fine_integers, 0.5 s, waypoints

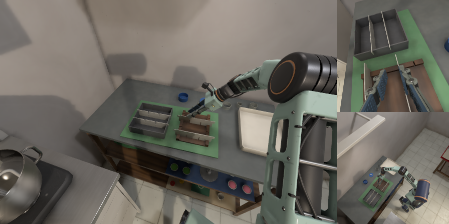R 509 367 124, -20 59 -78, 95 33 0, 31. Base. Head 33 46. Camera -13 179 684, 58 38 -72, 55 -84 0
50922,36737,12366,-14793,-20732,-5154,3100,0,0,0,5808,7987

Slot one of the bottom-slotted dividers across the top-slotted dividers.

54458,31697,11145,-14799,-20735,-5145,3100,2,14,-4,5787,7980
